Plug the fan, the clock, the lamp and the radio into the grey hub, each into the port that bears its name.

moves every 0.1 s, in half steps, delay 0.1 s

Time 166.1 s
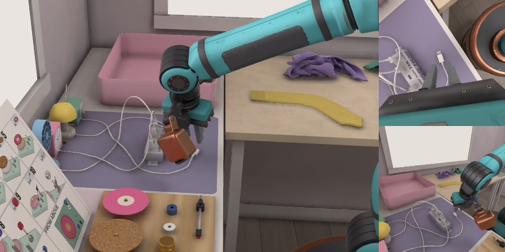C528 R509669551516592536592500460025

R503506499511488496500
hold
hold
hold
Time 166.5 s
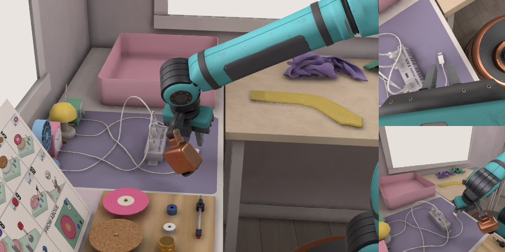C528 R509670551515588545595500467025

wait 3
R504514513503498499500
R507532526
R507544530
R508544524
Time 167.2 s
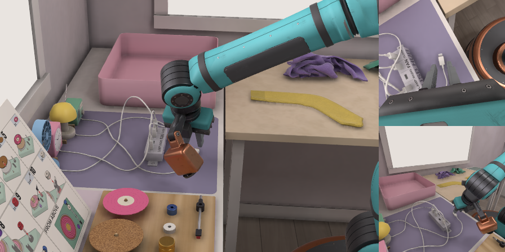C528 R509672553515588546595500468025

R506536514
R505528507
R504518502
R503512499
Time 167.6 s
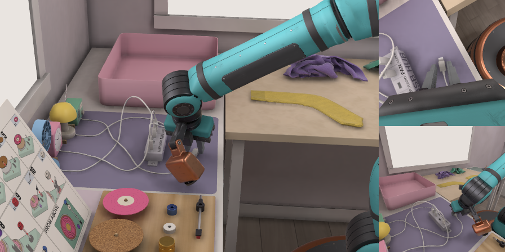C528 R510679556515587546595500468025

hold
hold
hold
R500500500500500500475
hold
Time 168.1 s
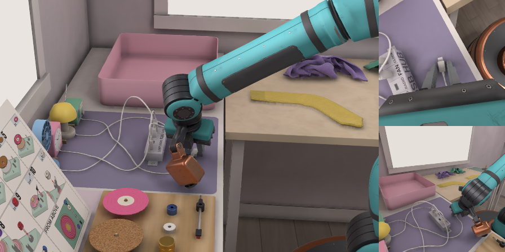C528 R510681556515587546595500468025

hold
hold
R503492499497500501500
R501478498495502502500
R501462498488508505500
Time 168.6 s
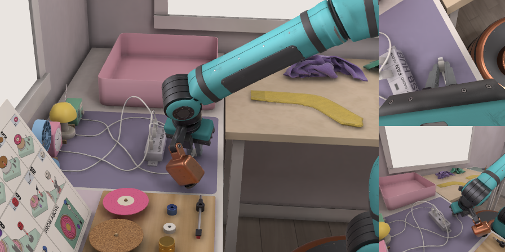C528 R510680556516587546595500469015

R500450500478518509500
R500446500470526514500
R497448501467530517500
R496452500466532519500
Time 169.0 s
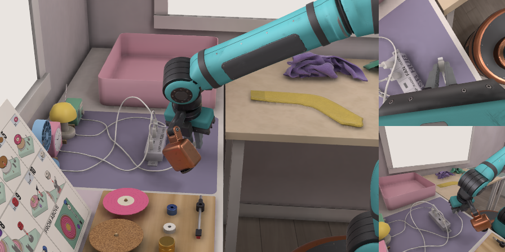C528 R510674556515592535592500461015

R494456499466532519500
R493460501467532521500
R493464501469532522500
R490468502469532525500
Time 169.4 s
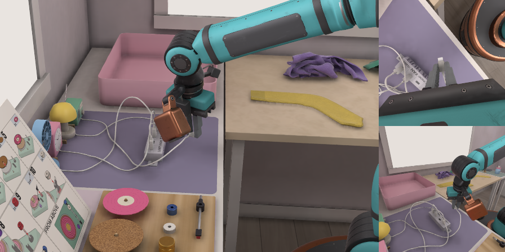C528 R509667556509599514583500445015

R490472502471532526500
R488476501473534527500
R487480503473534527500
R486484502474532529500
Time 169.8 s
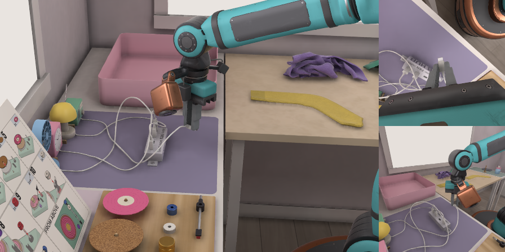C528 R507662556496600497571500430015

R486486502475532532500
R484488501478532534500
R484490501480534535500
R481494502481534533500
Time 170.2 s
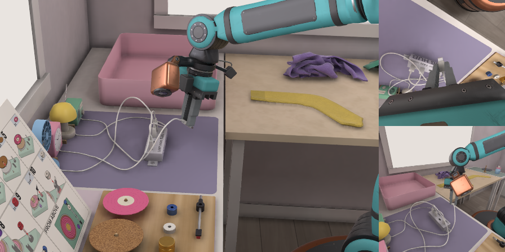C528 R504660557478596485557500418015

R481496502483532534500
R481500502485532535500
R479500503485532537500
R479504503487534538500
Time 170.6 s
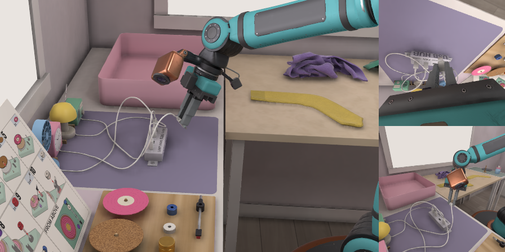C528 R501660557457588481540500409015

R477504502489534539500
R477506502492534538500
R475506501493532539500
R474510502495532540500
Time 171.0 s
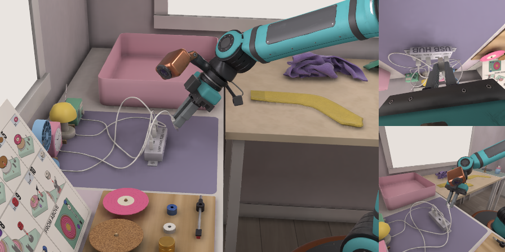C528 R496661557435575485522500402015

R474510502495532540500
R476510503497532537500
R479508503500528531500
R481508502502522523500
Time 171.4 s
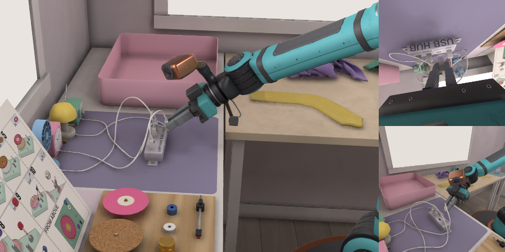C528 R492663558419558497504500400015

R483508503502514514500
R486508502
R492504503500504504500
R497500501
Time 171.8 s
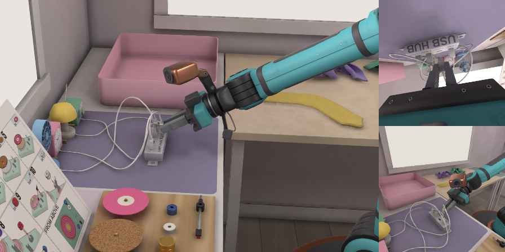C528 R488664558413550505494501400015

hold
hold
hold
hold
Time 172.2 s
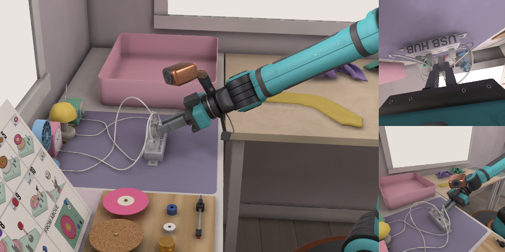C528 R488665558413549506493501400015

hold
R500496500
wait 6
R496508500500498500500
R491520500498498499500
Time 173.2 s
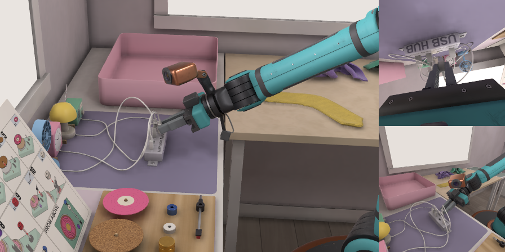C528 R488665558413549506493501400015

R484524501
R484520501
R484510501
R487506500
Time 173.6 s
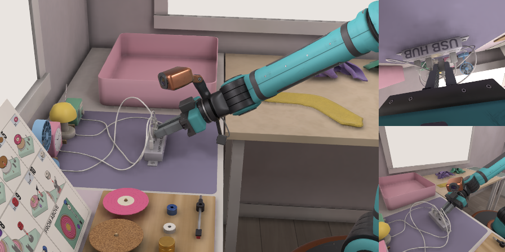C528 R485668558413549505494500400015

R491502500
R496500500
R500502500
R502504501
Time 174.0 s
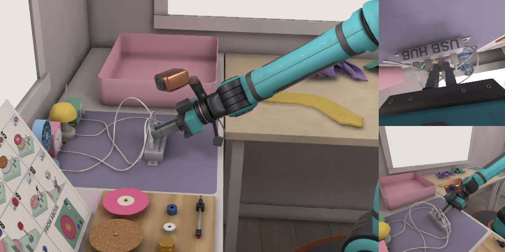C528 R483669558413549505494500400015

R503508499
R503508499
hold
hold
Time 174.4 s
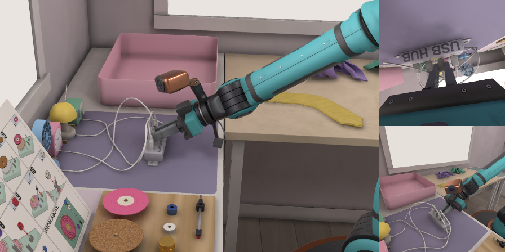C528 R483670558413549505494500400015

hold
R500512500
R500520500
R500524500
R500526500
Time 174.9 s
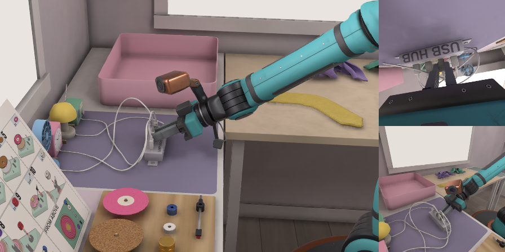C528 R483671558412548505494500400015

hold
hold
hold
hold
R500510500
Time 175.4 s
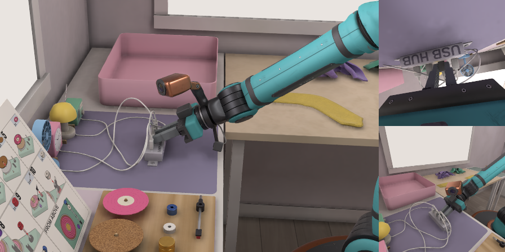C528 R483672558412547505494500400015

R500502500
R500498500
R500494500
hold
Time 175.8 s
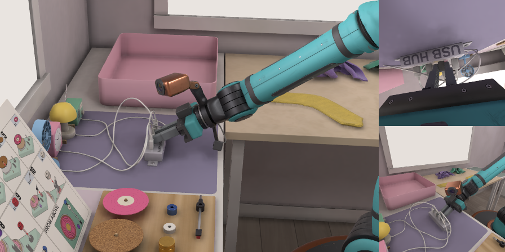C528 R483672558413549505494500400015

hold
hold
R502494501499500502510
hold
